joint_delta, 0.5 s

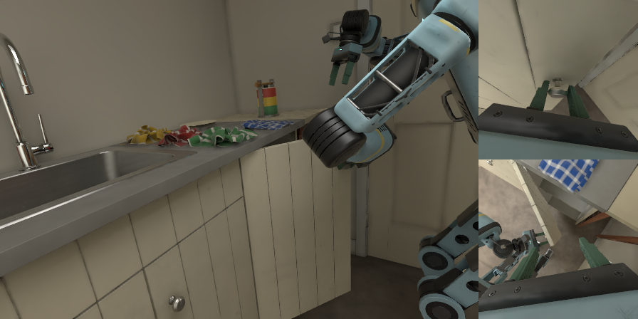R joints 105 50 -63 133 88 -93 38, 400 -158 1053, 23 23 -95, 69 -73 -1, 80. L joints 72 17 -106 112 -6 -63 75, 359 -84 755, 56 -53 -64, -69 -72 -1, 36. Torso joints 434. Base. Camera 157 844 1064, 57 -78 -26, -82 -56 -12

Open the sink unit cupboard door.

R501499500499500499501500 L499518490515490510492490 B500500500
